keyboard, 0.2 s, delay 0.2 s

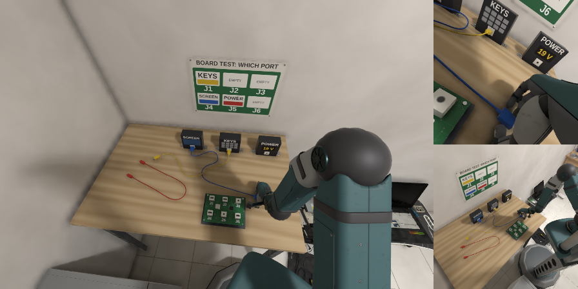R 181 785 331, -17 99 4, 21 0 98, 22, tips 16 21 107, 17 72 108, 6 44 74. Base. Head 38 51. Camera 783, 0 77 63, 100 0 0

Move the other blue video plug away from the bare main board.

> x8 thumb 1 3 0 index 0 -3 0
